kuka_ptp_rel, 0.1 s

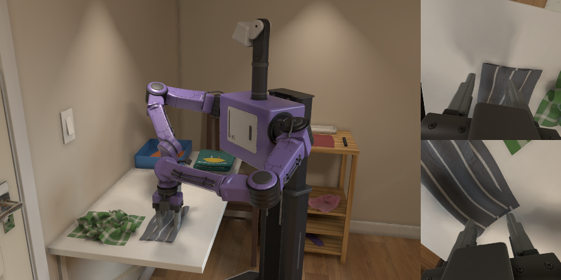R joints 106 33 58 119 -68 -75 79, 395 -90 843, 0 0 -100, 40 -92 0, 51. L joints 68 33 101 98 35 111 -104, 490 93 837, 1 0 -100, 75 -66 0, 51. Torso joints 727. Base. Camera 953 1180 1526, -48 -82 -31, -86 50 0

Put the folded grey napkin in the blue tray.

R: PTP_REL {A1 -0.34, A2 0.35, A3 0.61, A4 0.79, A5 -0.30, A6 -0.62, A7 -2.60}
L: PTP_REL {A1 -0.10, A2 0.00, A3 -0.02, A4 -0.03, A5 -0.04, A6 -0.11, A7 0.04}
SET_torso({t1 1.0})
